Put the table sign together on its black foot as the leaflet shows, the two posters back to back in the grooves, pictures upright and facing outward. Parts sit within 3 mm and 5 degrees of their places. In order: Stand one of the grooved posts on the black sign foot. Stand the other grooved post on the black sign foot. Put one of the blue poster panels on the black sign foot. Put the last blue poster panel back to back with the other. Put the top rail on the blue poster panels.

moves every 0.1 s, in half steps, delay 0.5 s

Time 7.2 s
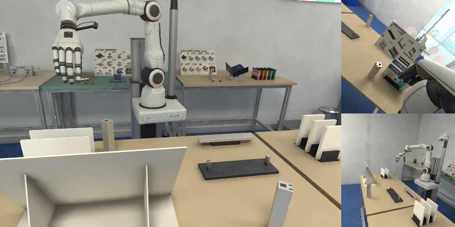C521 R401553489500600499528499404137t521485675i530648677m506649678r482650673l460647646e473483576

hold
R502494501
R502482501e500482500
R500466500e500464500
R500452500e500456500
R502450501e500460500
R502450501e500460500
R500456500e500458500
R500458500e500458500
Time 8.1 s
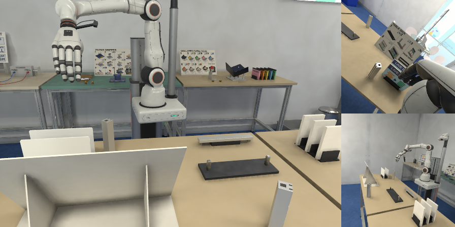C521 R401550489500600499528499404137t521485675i530648677m506649678r482650673l460647646e473482576

R502460501e500460500
R502464501e500460500
R502478501e500464500
hold
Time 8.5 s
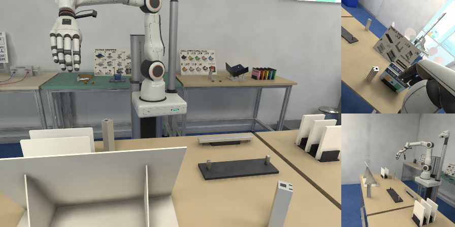C521 R401538489500600499528499404137t521485675i530648677m506649678r482650673l460647646e473470576

hold
hold
hold
hold
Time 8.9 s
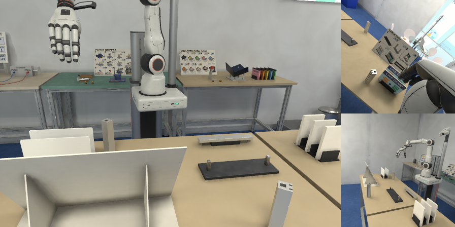C521 R401531489500600499528499404137t521485675i530648677m506649678r482650673l460647646e473463576

B501502500
B503508500
R503498499 B507518500
B512529500
B516538499
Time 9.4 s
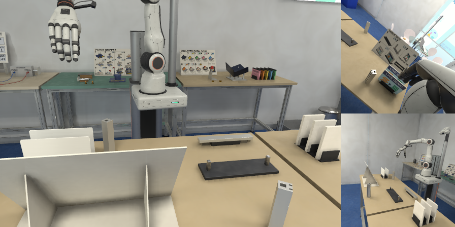C521 R401531489500600499528499404137t521485675i530648677m506649678r482650673l460647646e473461576

R505498499 B520546499
B522552499
B524557499
B525560500
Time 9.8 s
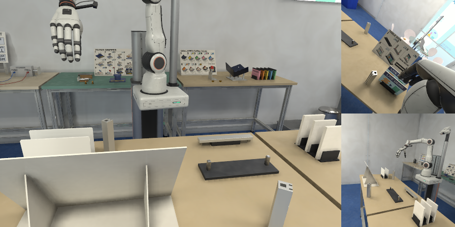C521 R404531489501600499528499404137t521484675i530648677m506649678r482650673l460647646e476461576

B525560500
B524558499
B523555499
B520548500
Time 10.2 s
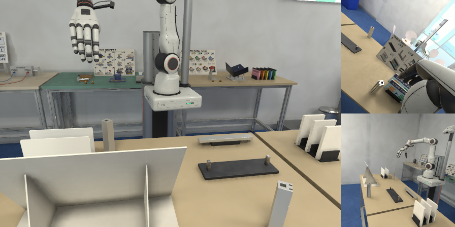C521 R429531486500600499528499404137t521484675i530648677m506649678r482650673l460647646e504461572

B517541500
B514534499
B510524499
B506513500
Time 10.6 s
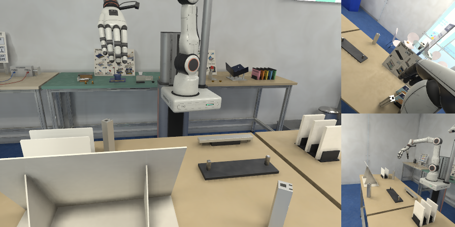C521 R457531483500600499528499404137t521484675i530648677m506649678r482650673l460647646e532461569

hold
hold
hold
hold
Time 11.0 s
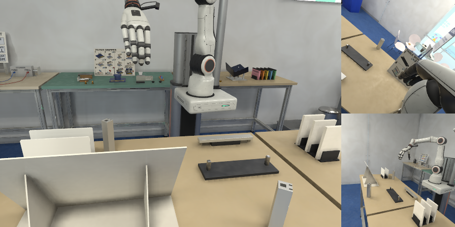C521 R474531481500600500528500404137t521484675i530648677m506649678r482650673l460647646e546461568

hold
hold
Ri501500500r500491501l500499501
Ri502500500m502500500r500454496l502475509
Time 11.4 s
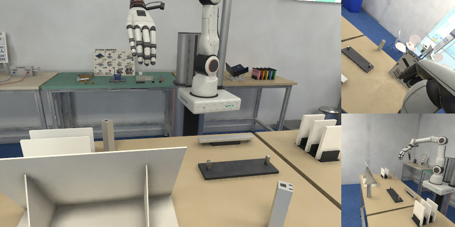C521 R477531480500600500528500404137t521484675i530648677m506649678r482650673l460647646e549461567

Ri503500500m503500500r502414462l507431500
Rr503424433l510412463
Rr503460430l507440435
Rr501492460l502480443
